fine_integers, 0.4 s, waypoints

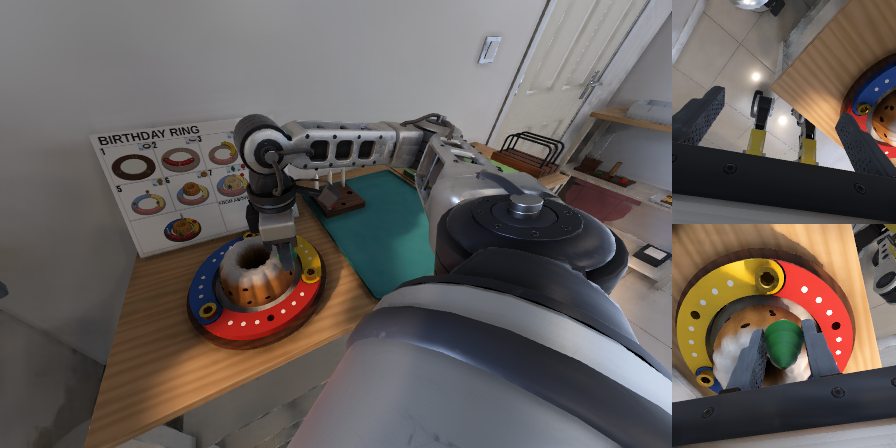R 328 -245 124, 0 -1 -100, -75 66 -1, 35. L 465 91 235, 0 0 -100, 0 -100 0, 110. Base. Head -54 40. Camera 90 -69 437, 45 -62 -64, -81 -58 0
32834,-24514,12375,12996,-28572,117,3465,46500,9098,23492,-31412,-6,-3,11000,0,0,0,-9494,6986

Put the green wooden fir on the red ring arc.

30882,-17187,9237,13029,-28667,197,2974,46491,9121,23493,-31417,-6,-5,11000,-2,-2,-2,-9449,6986
